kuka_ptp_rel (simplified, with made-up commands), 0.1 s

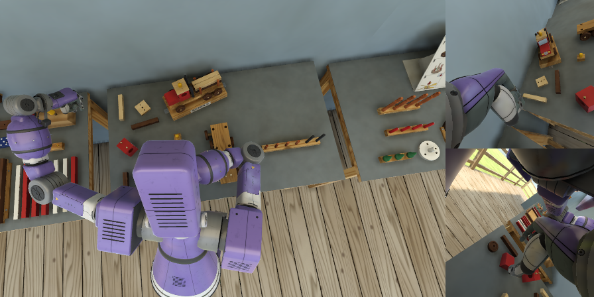R joints 91 4 -72 138 64 -73 -1, 180 168 180, 17 30 -94, -53 83 17, 42, tips 15 8 124, 15 86 126, 6 43 74, -10 41 66. L joints 51 78 8 80 95 -90 -35, 444 520 237, 0 0 -100, -88 48 0, 0, tips 21 -44 80, 17 -48 125, 6 -44 75, -10 -40 66. Torso joints 428. Base. Camera 127 -119 1181, 24 4 -97, 15 -99 0

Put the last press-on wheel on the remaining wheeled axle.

R: PTP_REL {A1 -1.29, A2 -1.39, A3 -4.85, A4 -0.82, A5 -4.99, A6 1.68, A7 -3.06}
R: GRIP(41.7)
L: PTP_REL {A1 -0.05, A2 0.00, A3 0.05, A4 -0.01, A5 0.00, A6 -0.01, A7 -0.02}
